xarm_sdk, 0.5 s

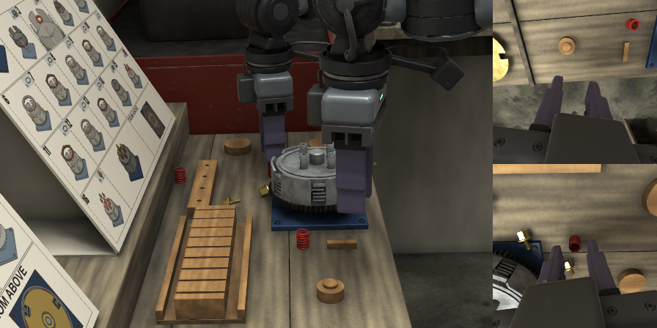R 402 -112 45, 0 0 -100, 17 -99 0, 30. L 309 200 119, 0 0 -100, -26 -97 1, 30. Base. Camera 374 922 468, 6 -92 -40, -100 -4 -5
right.set_servo_cartesian([401.8, -112.0, 44.9, 179.9, -0.1, 9.9])
right.set_gripper_position(270)
left.set_servo_cartesian([309.1, 199.8, 119.3, 179.7, 0.1, -14.9])
left.set_gripper_position(272)
base.move(0.0, 0.0, 0.0)

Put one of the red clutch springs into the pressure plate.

right.set_servo_cartesian([401.4, -111.4, 23.1, 179.9, -0.1, 9.9])
left.set_servo_cartesian([309.3, 199.7, 119.3, 179.7, 0.1, -14.9])
base.move(-0.1, 0.1, 0.0)
